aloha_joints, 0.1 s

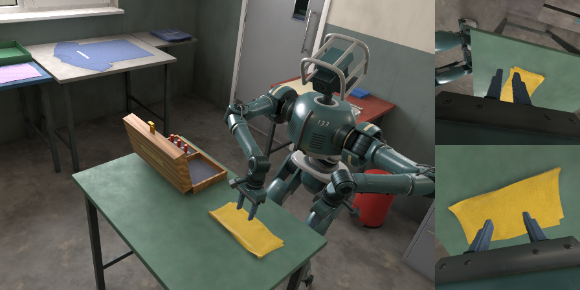R joints 96 -2 -100 65 -88 81 -106, 525 63 85, 14 -1 -99, -11 -99 0, 57. L joints 118 66 -113 107 -69 82 -51, 424 289 151, 0 -20 -98, 100 1 0, 20. Torso joints 318. Base. Camera 1329 676 988, -60 -60 -53, -74 66 10
[2.064, 1.156, -1.973, 1.876, -1.208, 1.437, -0.891, 0.18, 1.675, -0.032, -1.741, 1.143, -1.534, 1.414, -1.853, 0.52, 0.318, 0.000, 0.000, 0.000]

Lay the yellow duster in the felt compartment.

[2.064, 1.155, -1.973, 1.876, -1.208, 1.437, -0.891, 0.18, 1.678, -0.039, -1.736, 1.158, -1.540, 1.408, -1.925, 0.52, 0.318, 0.000, 0.000, 0.000]
